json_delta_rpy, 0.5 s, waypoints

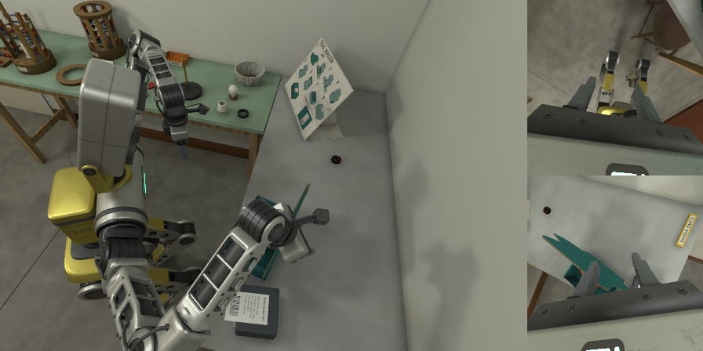R 471 -331 311, 56 10 -82, 9 -99 -6, 55. L 240 121 202, 0 0 -100, 0 -100 0, 63. Base. Camera 263 -566 907, 23 57 -79, 96 -29 7

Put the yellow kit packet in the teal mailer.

{"right": {"position": {"x": 50.6, "y": -108.1, "z": -81.6}, "rotation": {"roll": -1.7, "pitch": 0.9, "yaw": -14.5}}, "left": {"position": {"x": 0.0, "y": -0.1, "z": -0.1}}, "base": {"forward": -0.1, "left": 0.0, "turn_left": 0.0}}
